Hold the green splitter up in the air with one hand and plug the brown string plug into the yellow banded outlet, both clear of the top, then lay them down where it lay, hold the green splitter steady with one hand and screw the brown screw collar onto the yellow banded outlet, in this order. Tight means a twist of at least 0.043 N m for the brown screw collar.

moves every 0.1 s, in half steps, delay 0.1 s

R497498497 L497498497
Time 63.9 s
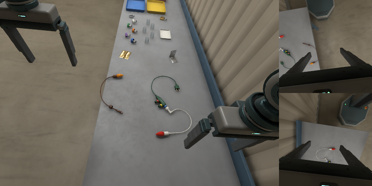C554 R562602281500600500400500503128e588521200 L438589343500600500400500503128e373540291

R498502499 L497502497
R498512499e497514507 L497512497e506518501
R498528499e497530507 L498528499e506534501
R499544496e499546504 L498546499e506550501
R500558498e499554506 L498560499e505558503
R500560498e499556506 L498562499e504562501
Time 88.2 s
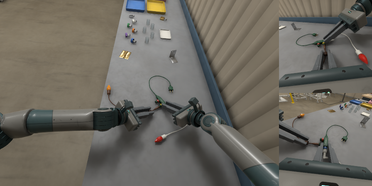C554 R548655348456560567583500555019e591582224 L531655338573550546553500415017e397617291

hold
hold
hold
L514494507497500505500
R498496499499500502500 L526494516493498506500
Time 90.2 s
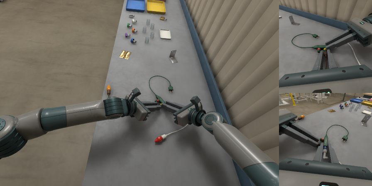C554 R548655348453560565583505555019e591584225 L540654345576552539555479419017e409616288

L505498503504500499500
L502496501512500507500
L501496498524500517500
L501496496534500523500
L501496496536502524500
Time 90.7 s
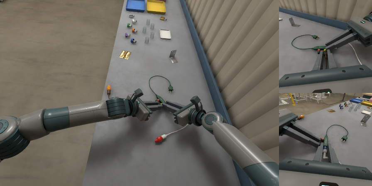C554 R548655348454560565583505555019e591583225 L541654346573553543556489418017e412614287

L500496498536502524500
L500496498536502524500
L500496498538502524500
L500496498536502522500
L500496498526502516500
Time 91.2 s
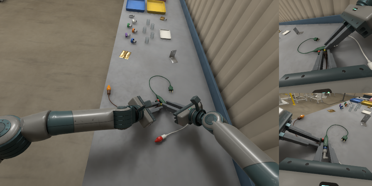C554 R548654348454560565583505555019e591583225 L541654345564552556554521419017e416611285

L500496498
hold
hold
hold
L497496497502500500510
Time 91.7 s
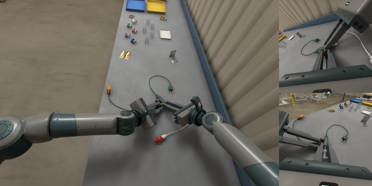C554 R548654348454560565583505555019e591583225 L541654345562551560552531421017e417610285

L497496497498500499505
L493492496480500486500
L493484496464500476500e478502509
L491472498458498471500e474500510
L496462499463498474500e479492507
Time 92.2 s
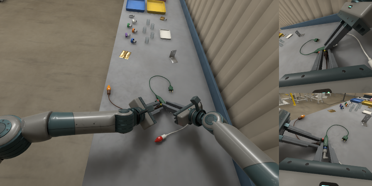C554 R548655348453560565583505555019e591583225 L541653345566553554554517418022e413610287

L498468499
L498480499490500492500
hold
hold
hold
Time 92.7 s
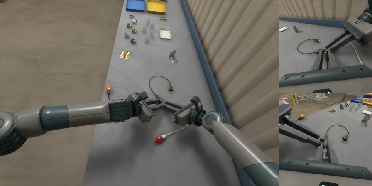C554 R548655348453560565583505555019e591584225 L541649345570553548556501417022e412609287

hold
L490502509500500500487
L484506518
L482514519
L489518507
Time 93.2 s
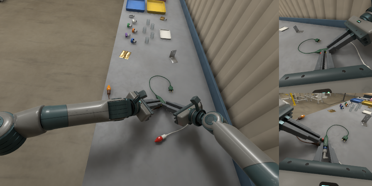C554 R548655348453560565583505555019e591584225 L539650348570553548556501417008e411610288

L498514492
L506508482
L511502477
L516502472
L516504472
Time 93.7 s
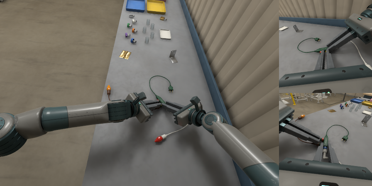C554 R548655348453560565583504556019e591584225 L540651345570552548556501417008e411611287

L514502474
L510494479
L504486489
L486484518
L472488537
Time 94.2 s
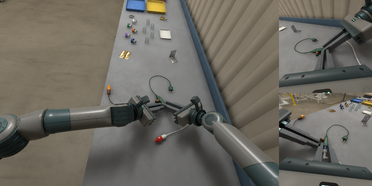C554 R548655348453560565583505555019e591584225 L542650343570553548556501417008e412611287

L470502538
L482512519
L497514497
L507508484
L511502477
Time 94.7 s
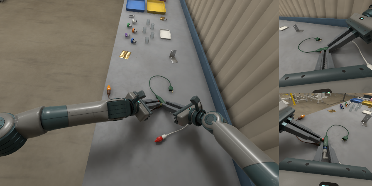C554 R548655348453560565583504556019e591584225 L539651347570553548556501417008e411611287

L516502472
L517504469
L514502472
L511492477
L504486489e510484498
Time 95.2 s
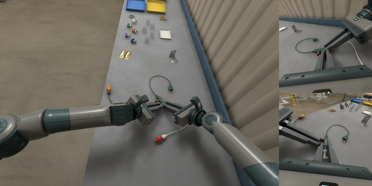C554 R548655348453560565583504556019e591584225 L542651342570553548556501417008e413612287

L486484518
L472486537
L470492538
hold
hold
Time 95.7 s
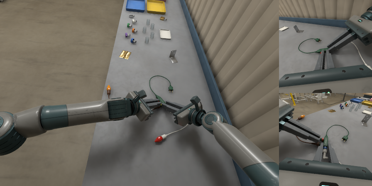C554 R548655348453560565583505555019e591584225 L539650348570553547556501417008e411609288

hold
hold
hold
L497508497
L499516494
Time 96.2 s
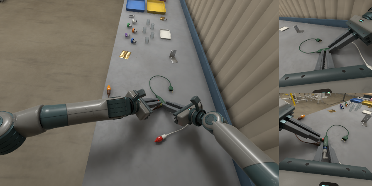C554 R548655348453560565583505555019e591584225 L539650348570553548556501417008e411609288

L502516489
L508508482
L511502477
L516502472
L516504470
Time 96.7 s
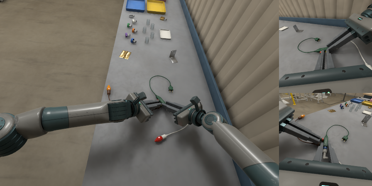C554 R548655348453560565583504556019e591584225 L540651345570552548556501417008e412611287

L514502474
L511492477
L504486489
L486484518
L470488538
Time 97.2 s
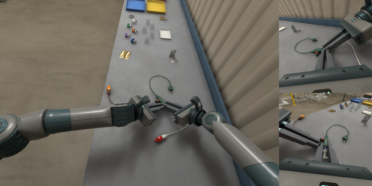C554 R548655348453560565583505555019e591584225 L542650343570553548556501417008e413611287

L470502538
L482512519
L499514496
L507508484
L513502476
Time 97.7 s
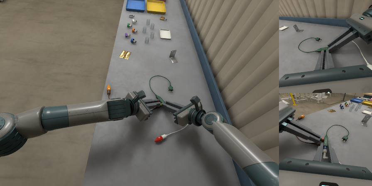C554 R548655348453560565583505556019e591584225 L539651348570553548556501417008e411611287

L514502472
L516504470
L514502472
L511492477
L502486489e508486498
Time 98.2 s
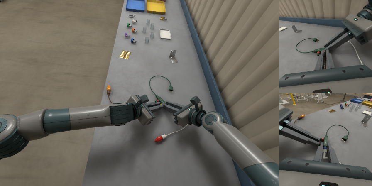C554 R548655348453560565583504556019e591584225 L542651342570553548556501417008e413612287

L480482521
L463484544
L464492541
L479494523
L493496506
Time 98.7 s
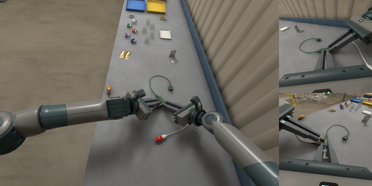C554 R548655348453560565583505555019e591583225 L538649348570553548556501417008e410609288

hold
hold
hold
L503498493
L506502492
L506510490
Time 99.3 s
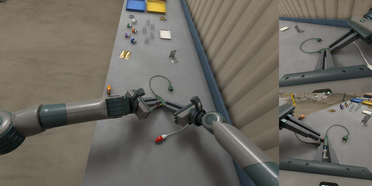C554 R548655348453560565583505555019e591583225 L538649349570553548556501417008e410609288

L504516493501500498500
L505514486
L508506482
L511502477
L514502472
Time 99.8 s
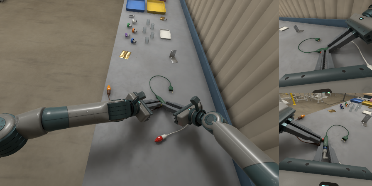C554 R548655348453560565583504556019e591583225 L540651347571552548556501417008e411612287

L516504470
L514502474
L511492477
L504486489
L486484518
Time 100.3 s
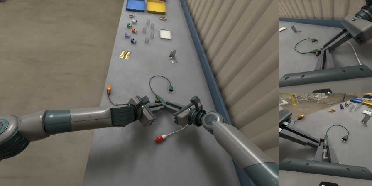C554 R548655348453560565583505555019e591583225 L543651342571552548556501417008e413612287

L472488537
L470502538
L482512519
L497514497
L507506484e514498497
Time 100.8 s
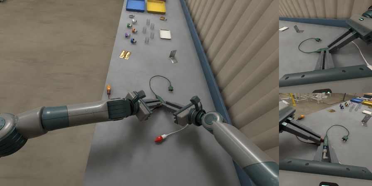C554 R548655348453560565583505555019e591583225 L539651348571552548556500417008e411612287

L511502477e518496496
L516502472e519500494
L517504469
L514502472
L511492477
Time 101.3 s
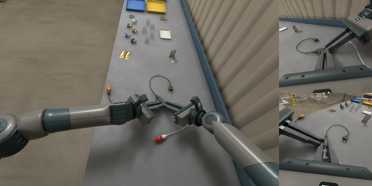C554 R548655348453560565583504556019e591583225 L542651344571551548556501417008e412612287

L504486489
L486484518
L472488537
L470502538
L482512519
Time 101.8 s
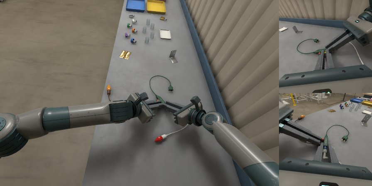C554 R548655348453560565583505555019e591583225 L540650347571552548556500417008e411610287

L497514497
L509506484
L513502476
L516502472
L516504470
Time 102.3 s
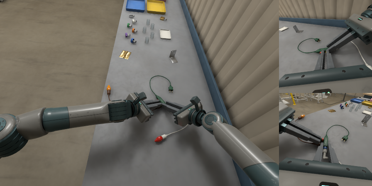C554 R548655348453560565583504556019e591583225 L541651346571552548556500417008e412612287

L513502474
L511492477
L504486489
L485484516
L472486537
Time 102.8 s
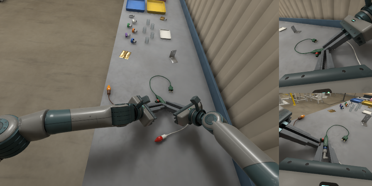C554 R548655348453560565583505555019e591583225 L543651343571552548556501417008e413612286

L470492538
hold
hold
hold
hold
hold
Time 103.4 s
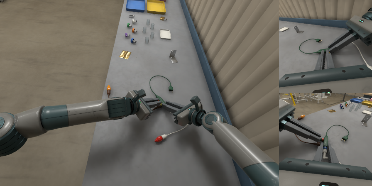C554 R548655348453560565583505555019e591583225 L539650348571552548556500417008e411611287

L497508497
L499514496
L502514489
L508506482e511498495
L511502475e516496496
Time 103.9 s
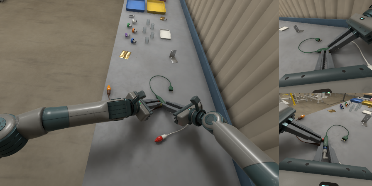C554 R548655348453560565583504556019e591583225 L540651348571552548556500417007e411612287

L514502472e517500494
L516504472
L513502474
L511492477
L502486491
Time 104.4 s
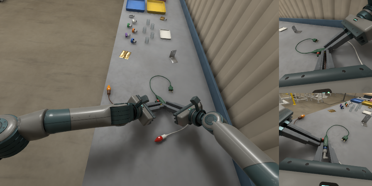C554 R548655348453560565583504556019e591583225 L543651343571552548556501417008e413612286

L486484518
L472488537
L472502537
L482512521
L497514497
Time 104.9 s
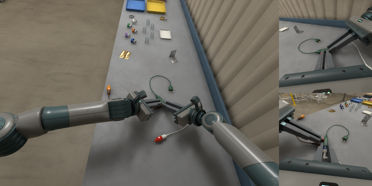C554 R548655348453560565583505555019e591583225 L540651348571552548556500417008e411611287

L507506484
L511502475
L516502472
L516504472
L514502474
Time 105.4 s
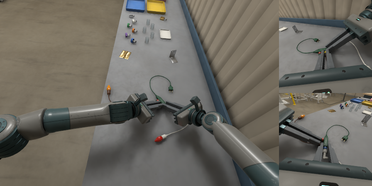C554 R548655348453560565583504556019e591583225 L542651345571551548556501417008e412612287

L510494479
L502486489
L485484516
L471488535
L470502538
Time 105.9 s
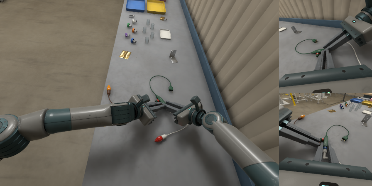C554 R548655348453560565583505555019e591583225 L542650345571552548556501417008e412611287

L482512521
L497514497
L508506482
L513502474e513496495
L516502472e517494494
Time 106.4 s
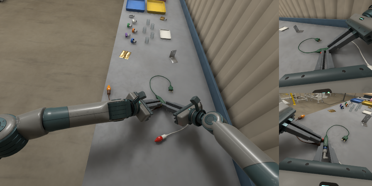C554 R548655348453560565583504556019e591583225 L540651347571552548556500417008e412612287

L516504472e519498494
L513502474e517502494
L509492477e511496495
L499486488e506494499
L480482519
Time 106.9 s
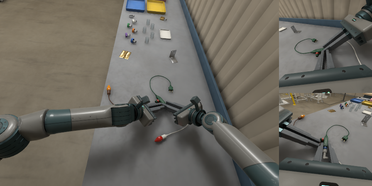C554 R548654348453560565583505555019e591583225 L543651343571552548556501417008e413611287

L463486544
L465490543
hold
L493496504
hold
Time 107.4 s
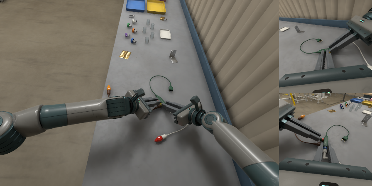C554 R548655348453560565583505555019e591583225 L538649349571552548556500417008e410610288

hold
hold
L507504486491500496514
L519510475484500491500
L519520475481500488500
L510526483483500488500
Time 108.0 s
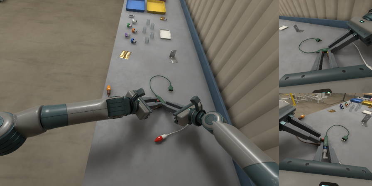C554 R548655348453560565583505555019e591583225 L540651347572553545556494417022e411612287

L500522492488500493500
L497510497
L497502497498500499500
hold
hold
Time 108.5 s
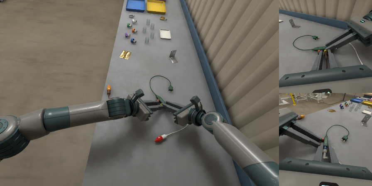C554 R548655348453560565583505555019e591583225 L541654346575552541555486418022e411614287

hold
L498498499500500500491
L498498499500500502500
L498498499510500508500
L499498496522502515500
L499498496531502519494
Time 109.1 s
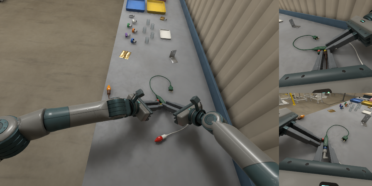C554 R548655348454560565583505555019e591583225 L541654346573553543555490417017e412613287

L499498496534502523500
L499498496534502523500
L499498496532502521500
L500498498522502515500
L498498499
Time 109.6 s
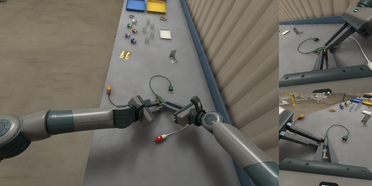C554 R548655348454560565583505555019e591583225 L542654345565552555554518418017e415610286

L498498499
hold
hold
L498498499502500500510
L498498499502500500505
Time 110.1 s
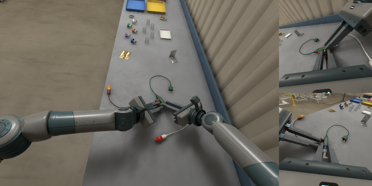C554 R548655348453560565583505555019e591583225 L541654346565552556553522418027e416610286

hold
L499496496500500500500
L497498497493500496500
L497496497483500490500
L496498499473498482500
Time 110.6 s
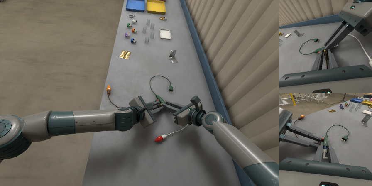C554 R548655348453560565583505555019e591583225 L542654346565552555554520418022e416610286

L498496499468498479500
L498498499466498477500e490510502
L498496500466500477500
L496496501473500480500
L496496499483500488500
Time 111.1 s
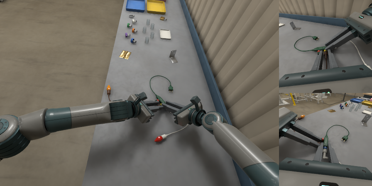C554 R548655348453560565583505555019e591584225 L541654346573553543555490417022e412613287

hold
L497498497
hold
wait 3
L495498497500500500491
L495498497502502500500
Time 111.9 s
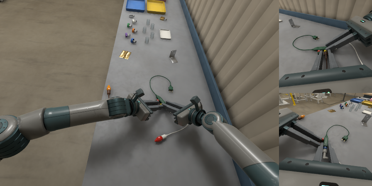C554 R548655348453560565583505555019e591583225 L541654346575553541555486418018e412613287

L495498497512502506500
L497498497522502513500
L497498497531502519494
L497498497534502523500
L497498497534502523500
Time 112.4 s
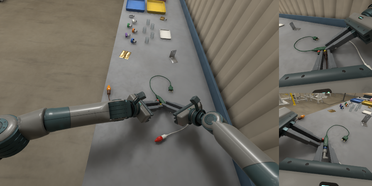C554 R548655348453560565583505555019e591583225 L541654346572553545554497416017e412612287

L497498497532502523500
L497498497524502517500
hold
L496498499505500503500
hold
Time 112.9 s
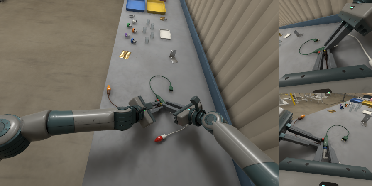C554 R548655348453560565583505555019e591584225 L542654346566552555552522417017e415610286

hold
hold
L496498499500500500510
L498498499500500500505
hold
L499496496
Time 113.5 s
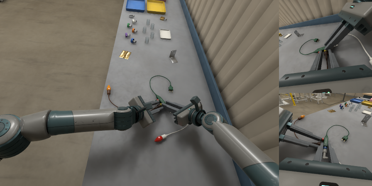C554 R548655348453560565583505555019e591584225 L541654346566552555552522418022e415610286

L497496497495500497500
L497496497483500490500
L498498499473498482500
L496496499466498477500
L498496499466498477500
